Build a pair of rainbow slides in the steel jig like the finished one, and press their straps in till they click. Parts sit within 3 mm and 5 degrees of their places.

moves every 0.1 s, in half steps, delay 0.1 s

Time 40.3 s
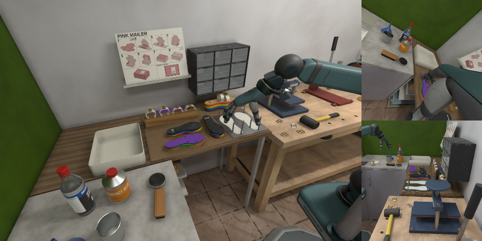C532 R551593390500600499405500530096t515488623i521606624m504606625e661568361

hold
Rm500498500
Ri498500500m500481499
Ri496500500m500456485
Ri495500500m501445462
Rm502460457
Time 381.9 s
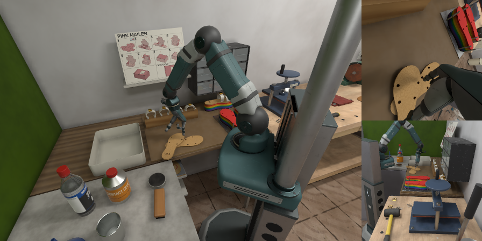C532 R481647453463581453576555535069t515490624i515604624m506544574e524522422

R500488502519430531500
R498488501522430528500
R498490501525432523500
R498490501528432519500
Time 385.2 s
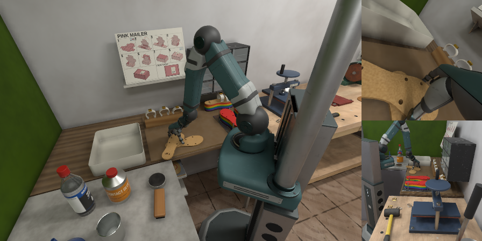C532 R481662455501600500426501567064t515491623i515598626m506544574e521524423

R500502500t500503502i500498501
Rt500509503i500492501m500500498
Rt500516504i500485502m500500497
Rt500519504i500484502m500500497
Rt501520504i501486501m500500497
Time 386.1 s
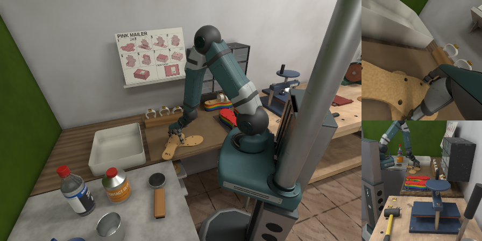C532 R481661455502600500426501567060t515494625i516594626m506544568e521524423

Ri500485501m500500497
hold
R500498500t500517502m500500497
R500492500
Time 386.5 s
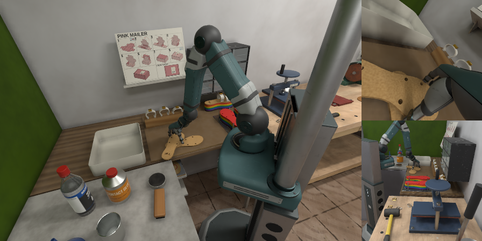C532 R481661455501600500426501567060t515494625i515594626m507544565e521523422

R500484500
R500476500
R500470500
R500468500
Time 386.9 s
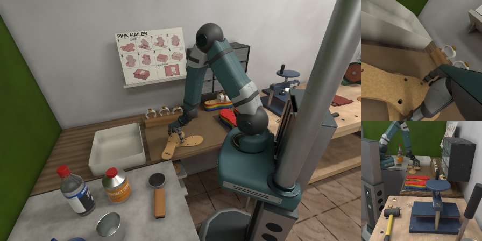C532 R481658455501600500426501567060t515495625i515595626m507544563e525520420

R498468500
R500472500
R500478500
R500486500
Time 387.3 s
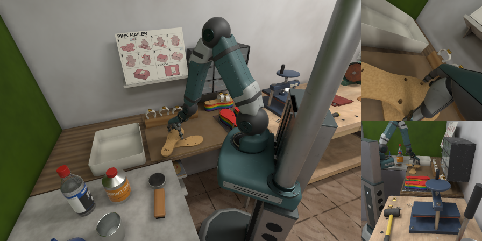C532 R481651455501600501426500567059t515495625i515595626m507544563e529517416

hold
hold
Rt499515502i501483501m500501500
hold
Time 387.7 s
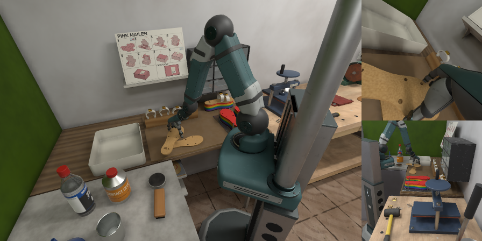C532 R481650455501600501426501567060t515495625i515595626m507544563e530516415

B495500506
B485500516
B474499528
R503498495 B464499539
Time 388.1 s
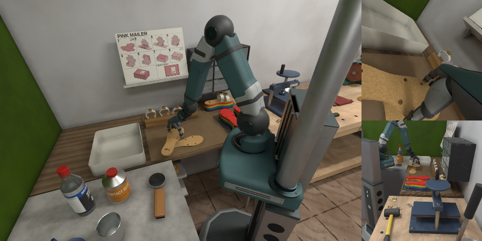C532 R482650451501600500424501565060t515494625i515594626m507545563e533516411

B455498548
B447497557
R503498499 B441496564
B436496567
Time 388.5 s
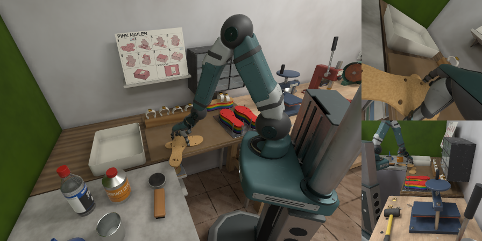C532 R491650429501600501415501552060t515494625i515594626m507545563e549516396

B433496570
R500500500500498500500 B432495572
B432495573
B434495569
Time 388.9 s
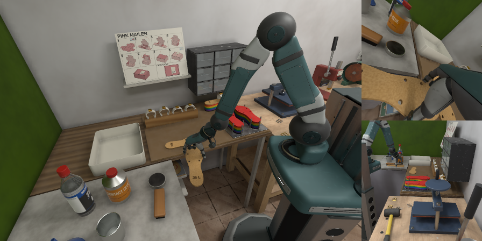C532 R510650401501600501405501532060t515494625i515594626m507545563e574516381

B437496564
B443496559
B450497552
R497500500 B458498543
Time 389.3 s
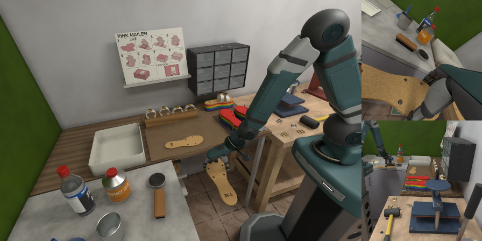C532 R532650380501600501401500513060t515494625i515594626m507545563e597516373

B467498533
R498500501 B477499524
B488499512
R497502502500502500500 B494499503
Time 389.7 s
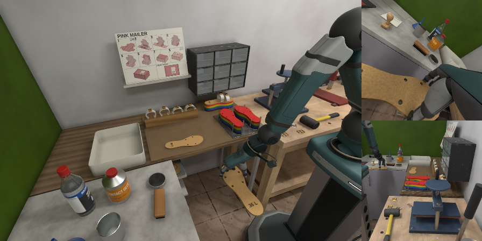C532 R545650372500600502400500504060t515494625i515594626m507545563e608516372

R496502501 B491499502
R500500500500500500500 B480499503
B469499502
B459499499
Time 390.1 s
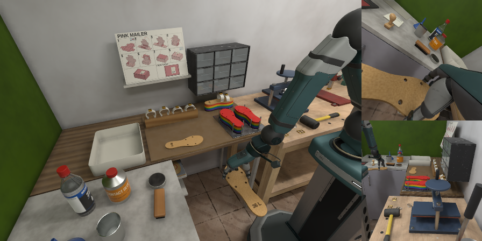C532 R550650372501600502400501504060t515494625i515594626m507545563e615516373

B451500498
B443500499
B438500501
B434500502
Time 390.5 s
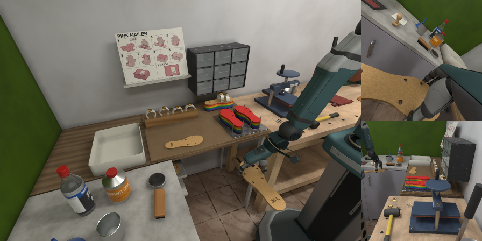C532 R571650377500600501400500503060t515494625i515594626m507545563e638516379

Rt501515503 B432500501
B431500502
B433500502
B436500502
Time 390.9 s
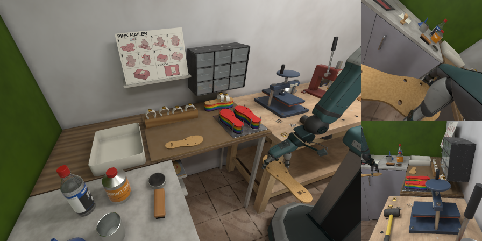C532 R599650384500600501400500502061t515493625i515594626m507545563e666516386

B441500502
B447500502
B456500502
B465500501
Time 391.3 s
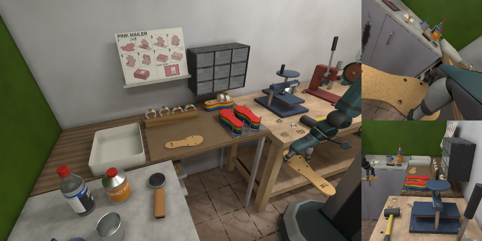C532 R623650390500600501400500501061t515493625i515594626m507545563e688516392

B475500501
B485500500
hold
hold
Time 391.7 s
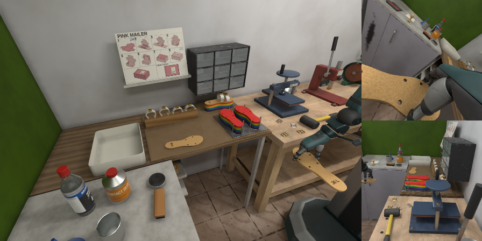C532 R632650393500600501400500501061t515493625i515594626m507545563e695516394

hold
hold
hold
hold
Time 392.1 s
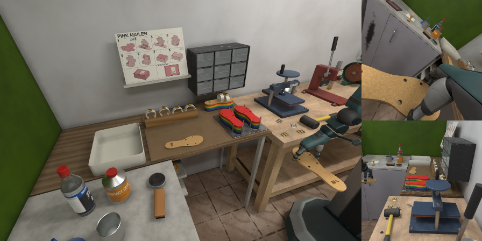C532 R632650392500600501400500501061t515493625i515594626m507545563e695516394

hold
hold
hold
R490494517502502499500
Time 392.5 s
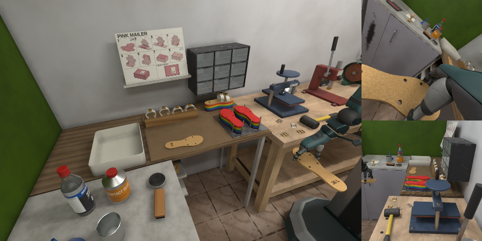C532 R632650392500600501400500501061t515493625i515594626m507545563e695516394

R480488534503504500500
R470482551504508499500
R465478561504508499500
R462476568504508499500
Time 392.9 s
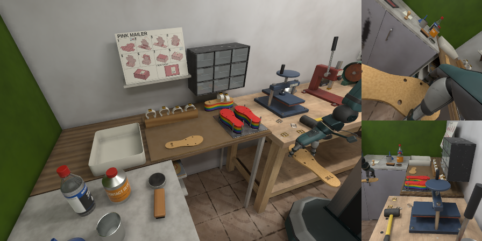C532 R627647400501600504400501505061t515493625i515594626m507545563e695516397

R462478568506508498500
R462478568506506498500
R461478569507506500500
R462478571506506501500
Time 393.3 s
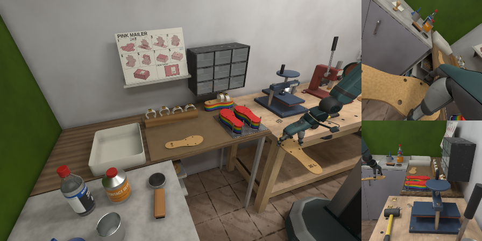C532 R619643414502600507401502510061t515493625i515594626m507545563e695517402

R463476570504506499500
R462476568506504498500
R462478568506504498500
R462480568506504498500
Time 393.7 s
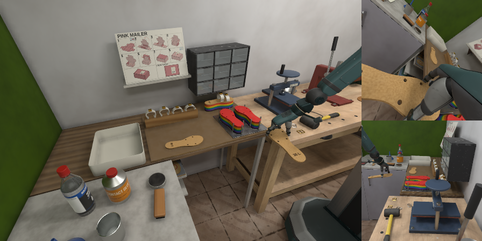C532 R611638428504599511401502514061t515493625i515594626m507545563e693519406

R462478568506502498500
R462478568506502498500t500515502
R462478568506502498500
R462480568506502498500
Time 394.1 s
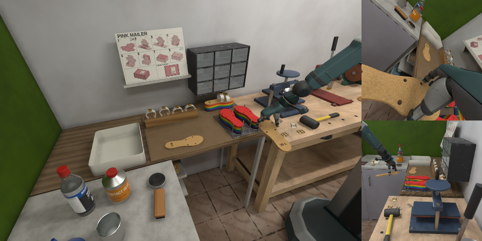C532 R602633443506599515401503516061t515494625i515594626m507545563e689522411

R462480568507502500500
R462480568
R461480566506500498500
R461482566506498498500
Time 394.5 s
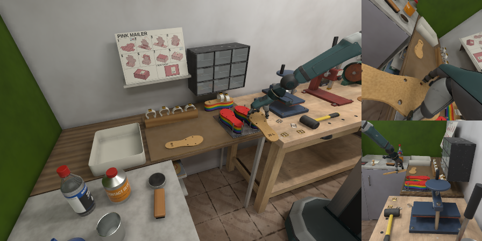C532 R594629457507598518401504517061t515494625i515594626m507545563e685527417

R461482566507498500500
R461484569507500500500
R461484569507498500500
R461486566507498500500
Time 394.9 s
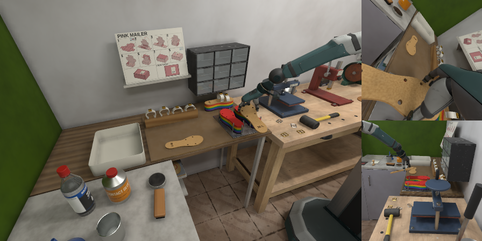C532 R585625472508597523401504516061t515494625i515594626m507545563e680534423

R461488566507498500500
R458490566508498501500
R458494566510496503500
R458498566511496502500
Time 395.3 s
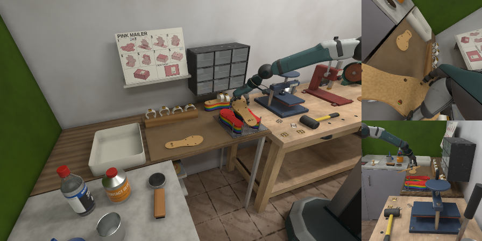C532 R577623486507596528401503514061t515494625i515594626m507545563e674545429

R459502563511496502500
R465506551510496503500
R475506534508496504500
R488502518505498504500
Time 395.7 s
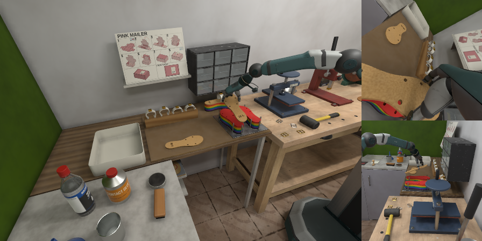C532 R569624498505594535401502511061t515494625i515594626m507545563e669559434

hold
R500500500501500502500
hold
hold
